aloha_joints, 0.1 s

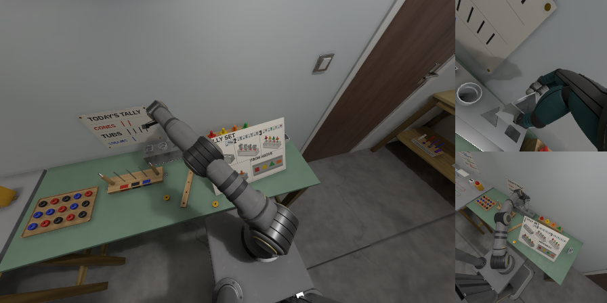R joints -40 57 -21 49 -3 45 31, 635 281 203, 0 -6 -100, 100 3 0, 38, tips 13 13 105, 18 63 105, 3 64 105. Torso joints 593. Base. Camera 12 141 757, 58 -16 -80, -26 -97 0
[-0.693, 0.993, -0.373, 0.850, -0.060, 0.781, 0.550, 0.48, 0.013, 0.013, 0.105, 0.018, 0.063, 0.105, 0.003, 0.064, 0.105, 0.593, 0.000, 0.000, 0.000]

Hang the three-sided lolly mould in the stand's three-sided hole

[-0.695, 1.039, -0.376, 0.860, -0.056, 0.737, 0.587, 0.43, 0.013, 0.015, 0.105, 0.018, 0.062, 0.105, 0.003, 0.061, 0.105, 0.593, 0.000, 0.000, 0.000]
